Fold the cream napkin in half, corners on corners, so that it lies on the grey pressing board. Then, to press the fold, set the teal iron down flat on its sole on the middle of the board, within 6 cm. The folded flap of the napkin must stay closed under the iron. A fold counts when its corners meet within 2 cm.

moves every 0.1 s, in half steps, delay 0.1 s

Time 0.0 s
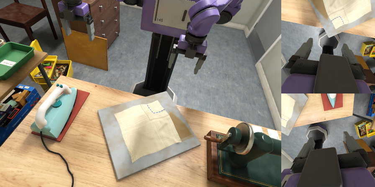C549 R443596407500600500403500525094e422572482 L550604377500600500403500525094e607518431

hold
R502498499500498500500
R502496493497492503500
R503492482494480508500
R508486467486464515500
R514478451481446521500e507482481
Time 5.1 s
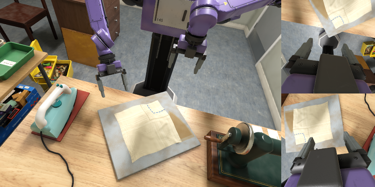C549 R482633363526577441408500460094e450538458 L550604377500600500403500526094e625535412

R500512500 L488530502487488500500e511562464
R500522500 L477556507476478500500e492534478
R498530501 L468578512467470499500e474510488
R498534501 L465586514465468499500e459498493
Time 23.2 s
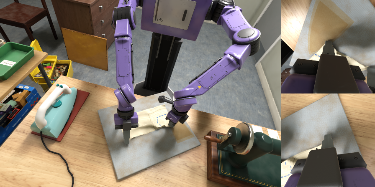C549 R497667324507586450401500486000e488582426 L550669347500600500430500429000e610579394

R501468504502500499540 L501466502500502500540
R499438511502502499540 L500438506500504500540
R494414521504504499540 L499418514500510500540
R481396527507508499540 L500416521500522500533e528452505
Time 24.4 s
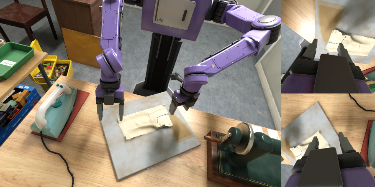C549 R479633334501592461400502502066e479551433 L554646355500600500406500467066e623566397

R374462553514518498500 L552480524500554500500
R371474555514516498500 L560486525500552500500
R371480558513516500500 L564490522500550500500
R370486561511514501500 L548496517502536499500
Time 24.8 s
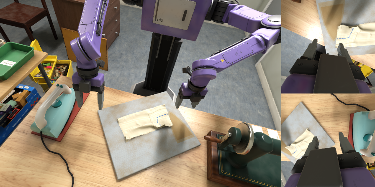C549 R459625341498595469401502512066e469548438 L562643359500600500400499496066e633566399

R370488561510514499500 L529498509
R372492562510512499500 L511500504502508499500
R370496564510512499500
R370496564510512499500
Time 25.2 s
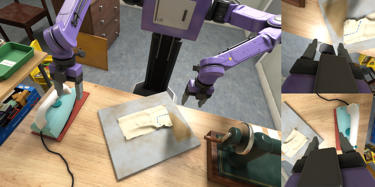C549 R439623350496597475402501520066e461547442 L568642361500600500401500512066e639566401

R379496561508510501500
R413498546506508500500
R451500526
hold
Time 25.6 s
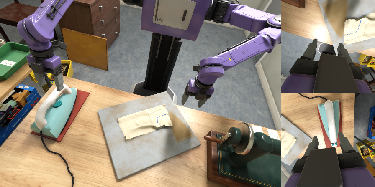C549 R419623360495598479403501525066e453549446 L568642361500600500401500512066e639566401

hold
hold
hold
R498538491
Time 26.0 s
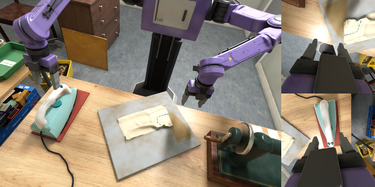C549 R417623361495598480403500526066e452549447 L568642361500600500401500512066e639566401

R494576481
R493608477501500502500
R492610475
R495596478
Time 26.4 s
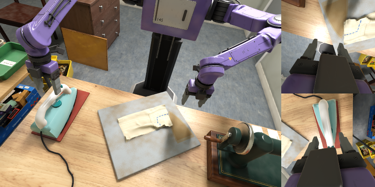C549 R416631359495598480403500526066e452555443 L568642361500600500401500512066e639566401

R497574484
R498546491
hold
hold
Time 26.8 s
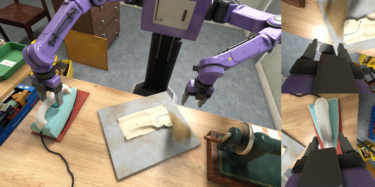C549 R415645356494598481403500526066e453566439 L568642361500600500401500512066e639566401

R500502500500500500460
R500500500500500500460
R500500500500500500460
R500500500500500500467
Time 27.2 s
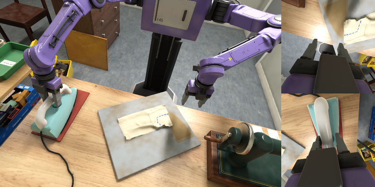C549 R415646356494598480403500526033e453567439 L568642361500600500401500512066e639566401

hold
hold
R503470500
R512442498499500498500
R539416493
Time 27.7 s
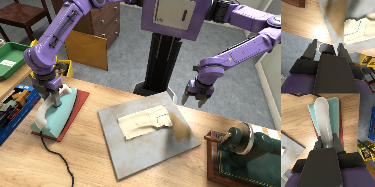C549 R416646356494598481403500526033e453567439 L568642361500600500401500512066e639566401

R573404490
R610412487
R632436485
R642460481
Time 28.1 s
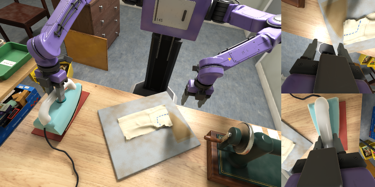C549 R426633354495598480404500526033e456556440 L568642361500600500401500512066e639566401

R645478479
R648486479
R651488479e565476484
R652490481
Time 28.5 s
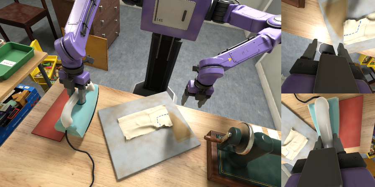C549 R452631350494598480404500526033e469547439 L568642361500600500401500512066e639566401

R652492481
R650494482
R649494481
R649494481
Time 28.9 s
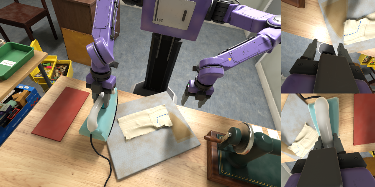C549 R473631347495598480404500526033e478545437 L568642361500600500401500512066e639566401

R649494481
R645504482
R633514484
R616524485e550542478
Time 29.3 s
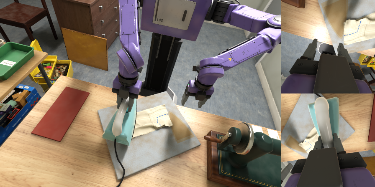C549 R496632344494598480404500526033e490548434 L568642361500600500401500512066e639566401

R593528489e527546479
R560520496e510534484
R531508500e502518490
hold
